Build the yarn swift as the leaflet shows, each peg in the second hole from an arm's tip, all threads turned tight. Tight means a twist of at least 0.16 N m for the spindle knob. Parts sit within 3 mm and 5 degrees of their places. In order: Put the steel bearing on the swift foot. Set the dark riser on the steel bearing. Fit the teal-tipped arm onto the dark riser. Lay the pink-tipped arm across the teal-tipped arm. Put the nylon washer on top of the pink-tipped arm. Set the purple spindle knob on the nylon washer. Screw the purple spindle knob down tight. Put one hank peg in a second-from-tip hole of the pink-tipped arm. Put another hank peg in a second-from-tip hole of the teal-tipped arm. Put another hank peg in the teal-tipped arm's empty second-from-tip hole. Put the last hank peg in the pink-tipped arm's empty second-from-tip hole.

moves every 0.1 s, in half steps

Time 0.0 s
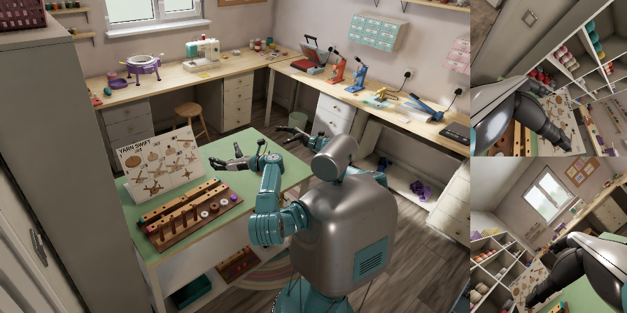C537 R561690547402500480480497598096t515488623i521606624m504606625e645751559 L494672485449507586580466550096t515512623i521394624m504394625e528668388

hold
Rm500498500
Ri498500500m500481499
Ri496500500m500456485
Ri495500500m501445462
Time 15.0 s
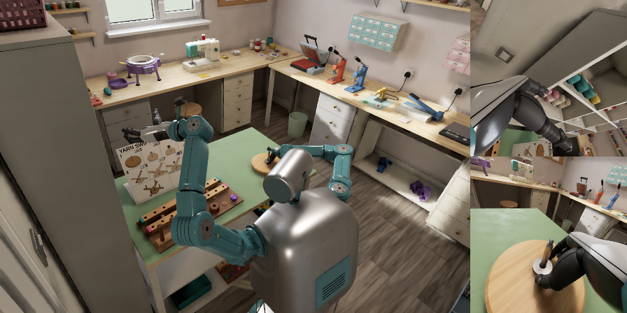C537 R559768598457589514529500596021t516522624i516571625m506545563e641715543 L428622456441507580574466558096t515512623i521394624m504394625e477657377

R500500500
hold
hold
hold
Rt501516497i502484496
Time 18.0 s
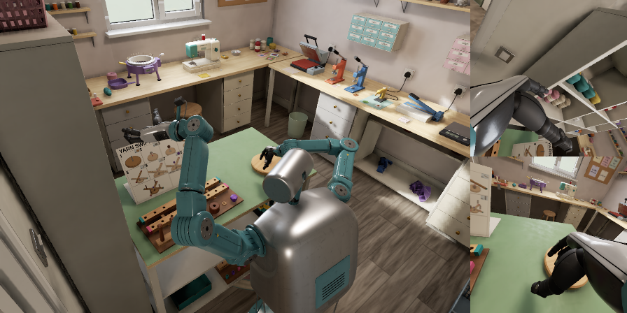C537 R542742557457590493482499598044t515507624i515587626m506543574e642705542 L428622456440507580574466558096t515512623i521394624m504394625e477657378

R425500432500464500500e447484516
R425504432498464500500
R423508431498464500500
R421510433500464500500
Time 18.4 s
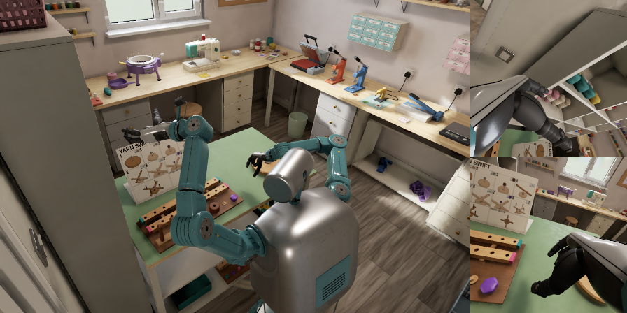C537 R526743542462591481456500590044t515507624i515587626m506543574e629703546 L428622456440507580574466558096t515512623i521394624m504394625e477656377

R421510433500466500500e425494510
R421514433500468500500e423498508
R421516435500468500500e421502503
R421520435500470500500e420506499
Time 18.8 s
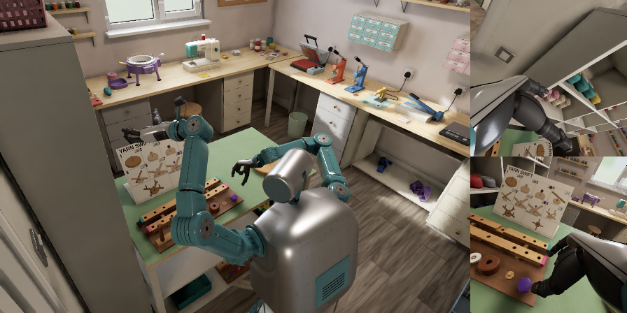C537 R509746527468591473435500576044t515507624i515587626m506543574e612702547 L427622456440507580574466558096t515512623i521394624m504394625e477657378

R423522435500474500500e416508493
R423528437500480502500e415514489
R425530439500488502500e413516483
R436534446500494500500e423520482
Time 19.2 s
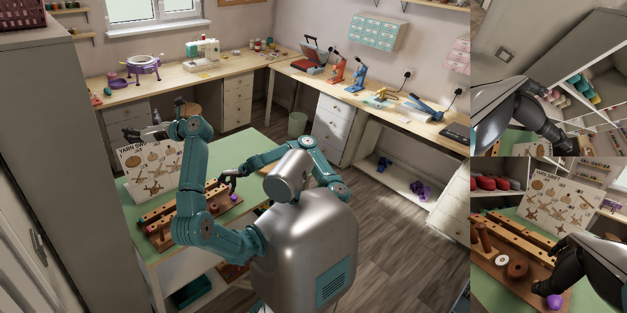C537 R492752514472591469426500567044t515507624i515587626m506543574e593705545 L427622456440507580574466558096t515512623i521394624m504394625e477657377

R451534458e437520481
R468532471e459518487
R483524485
R495514494
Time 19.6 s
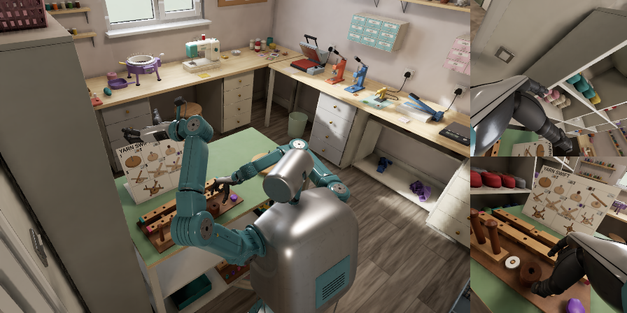C537 R486758508472591469426500567044t515507624i515587626m506543574e583708542 L427622456440507580574466558096t515512623i521394624m504394625e477657377

hold
hold
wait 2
R498506500
R496512496
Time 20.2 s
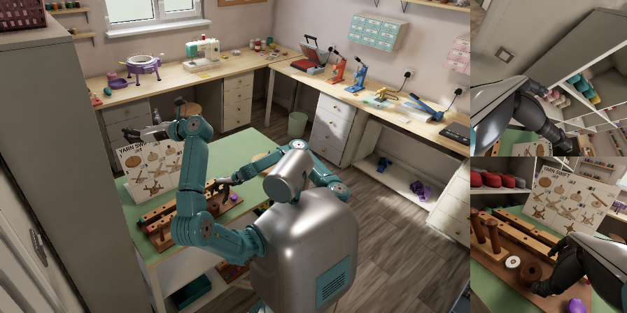C537 R486759508472591469426500567044t515507624i515587626m506543574e582709542 L428622456441507580574466558096t515512623i521394624m504394625e477657377

R493524491
R489534489
R487540487
R489538487t500503500i500498500
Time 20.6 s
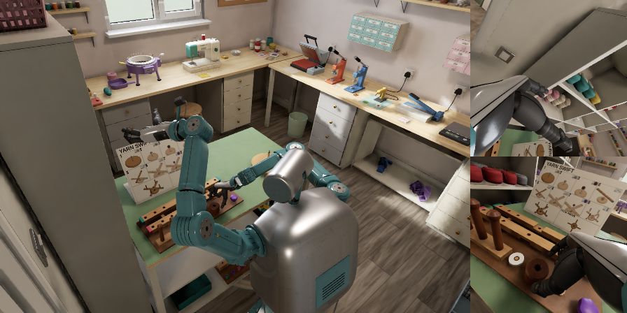C537 R484765506472591469426500567044t515507624i515587626m506543574e579713541 L428622456440507580574466558096t515512623i521394624m504394625e477657377

R493528489t500505500i500496500
R495516494t500505500i500496500
Rt500504500i500495500
R500502500t500504500i500495500
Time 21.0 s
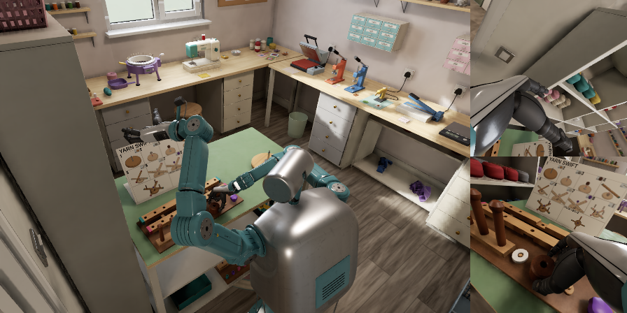C537 R483770504472591469426500567037t515511624i515583626m506543574e578716540 L428622456440507580574466558096t515512623i521394624m504394625e477657377

Ri500495500
Rt500503500i500495500
Rt500503500i500495500
Rt500499500i499500500
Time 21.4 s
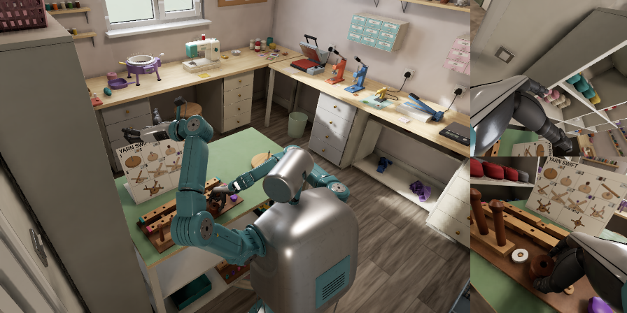C537 R483770504472591469426500567031t515514624i515577626m506543574e578717540 L428622456441507580574466558096t515512623i521394624m504394625e477657377

Rt501506499i501493499m500500499
Rt501514498i501486497m500500497
R500498500t501520497i502480496
R498490500m500500497e500486500
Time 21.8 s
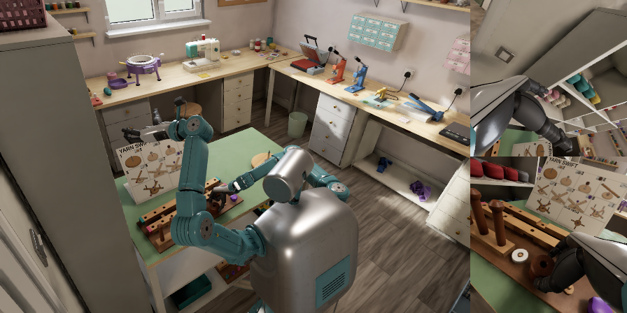C537 R483770504472591469426500567029t515515624i515576625m506543572e578716540 L428622456441507580574466558096t515512623i521394624m504394625e477657377

R500476500t501521496i502480496m500500497
R502460502500502500500m500500497
R507448507500504500500m500500497
R522444524500510500500
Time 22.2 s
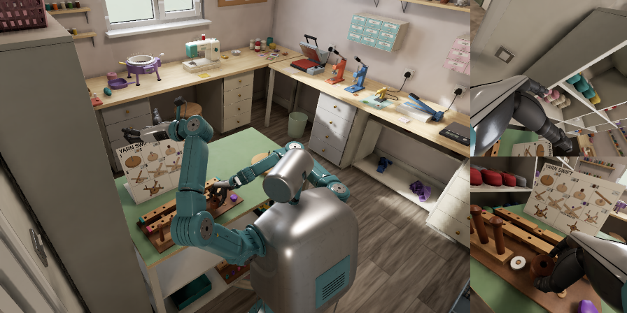C537 R484760505471591470427500569029t515516624i514576625m506543568e579711540 L427622456441507580574466558096t515512623i521394624m504394625e477657377

R540446544500516500500i503480496m500500497e547464518
R555452561498522500500e562464521
R564456572500528500500m500500497e569468520
R570462574500532500500e573476518
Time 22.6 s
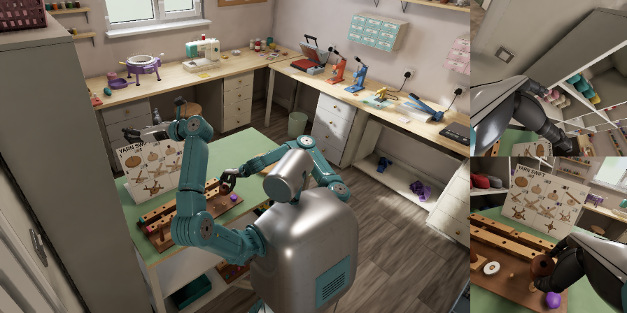C537 R496750519466591475441500581029t515516624i515576625m506543565e591704544 L428622456441507580574466558096t515512623i521394624m504394625e477657377

R572468576500534498500e571480514
R572472578500536498500m500501499e567484510
R570474578500536498500e568488508
R572476578500536498500e564490503
